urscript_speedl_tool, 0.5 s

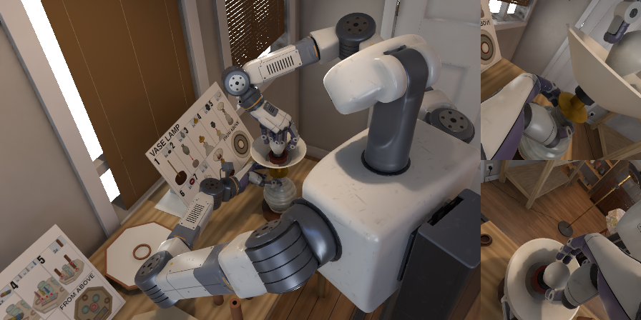R 39 769 906, 0 100 0, 94 0 -35, 52, tips 15 13 125, 23 80 125, 6 80 125, -10 40 66, -21 39 60. L 33 909 907, 95 31 -3, -3 0 -100, 36, tips 15 -20 124, 24 -69 126, 6 -73 126, -10 -43 56, -22 -42 51. Base. Camera 1066, -6 67 74, 100 9 0

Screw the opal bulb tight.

speedl(in_tool([-0.001, 0.000, 0.002, 0.00, -0.01, 0.22]), a=5) # right
rq_move(189) # right
set_thumb([0.003, 0.034, -0.005]) # right
set_index([0.000, -0.017, -0.002]) # right
set_middle([0.000, -0.018, -0.003]) # right
set_ring([0.000, 0.000, -0.003]) # right
set_little([0.001, 0.000, -0.003]) # right
speedl(in_tool([0.000, 0.000, 0.000, 0.00, 0.00, 0.00]), a=5) # left
rq_move(200) # left
set_thumb([0.000, 0.000, 0.000]) # left
set_index([0.000, 0.000, 0.000]) # left
set_middle([0.000, 0.000, 0.000]) # left
set_ring([0.000, 0.000, 0.000]) # left
set_little([0.000, 0.000, 0.000]) # left
set_base([0.000, 0.000, 0.000])
